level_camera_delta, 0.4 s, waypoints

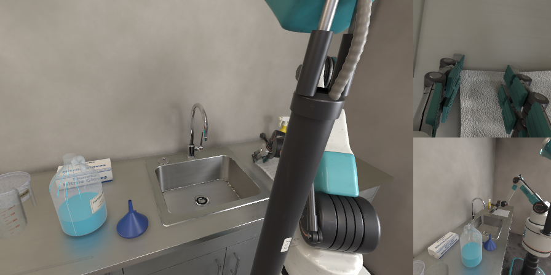R 353 650 1069, -13 82 56, 97 0 24, 53. Camera 684, 3 44 90, 100 -7 0

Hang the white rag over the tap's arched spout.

R499506500500500500491
